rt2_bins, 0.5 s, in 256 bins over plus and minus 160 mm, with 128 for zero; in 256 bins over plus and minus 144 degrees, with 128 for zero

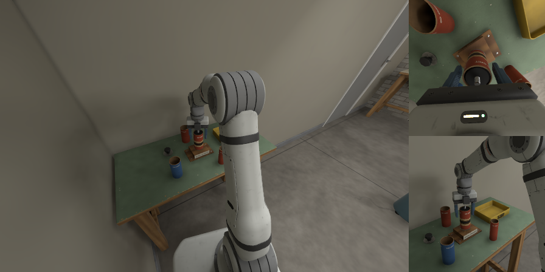R 592 33 127, 0 0 -100, -21 -98 0, 72. Base. Camera 7 131 624, 75 -17 -64, -22 -97 0

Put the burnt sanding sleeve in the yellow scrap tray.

0 128 128 128 128 128 128 135 128 128 128
